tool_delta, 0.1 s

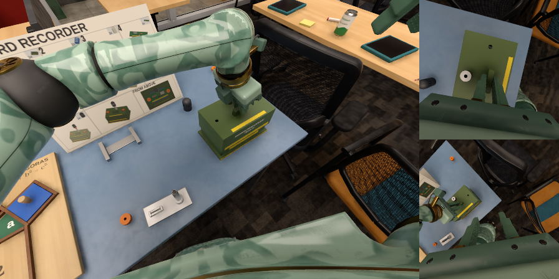R 264 106 261, -3 94 34, 100 0 9, 44. L 84 338 321, 26 95 18, 57 0 -82, 14. Base. Camera 468, 0 84 54, 100 0 0

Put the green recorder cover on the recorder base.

R500500500 L499500501500500500486 B500500500
